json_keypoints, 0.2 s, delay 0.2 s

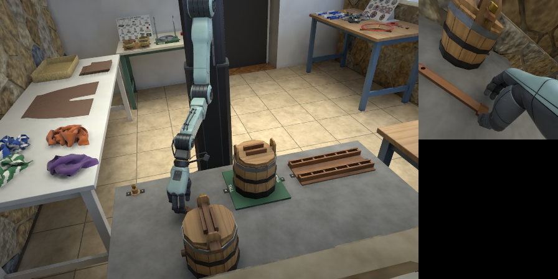R 672 -149 41, 0 1 -100, 94 -35 0, 48, tips 19 23 148, 31 90 150, 8 90 150, -13 48 80. Base. Camera 1534 -12 935, -83 -1 -56, 5 100 -8
{"arm": {"points": [672.1, -149.3, 161.4, 640.5, -136.6, 41.4, 704.2, -160.6, 41.4], "thumb": [18.8, 22.6, 148.4], "index": [31.0, 89.7, 150.1], "middle": [8.1, 89.8, 149.9], "ring": [-13.4, 48.3, 79.7]}, "base": [0.0, 0.0, 0.000]}

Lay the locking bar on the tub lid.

{"arm": {"points": [667.9, -157.4, 160.2, 636.1, -145.1, 40.2, 700.0, -169.4, 40.2], "thumb": [19.0, 22.3, 148.5], "index": [30.9, 89.8, 150.1], "middle": [8.1, 89.9, 149.8], "ring": [-13.4, 48.3, 79.9]}}
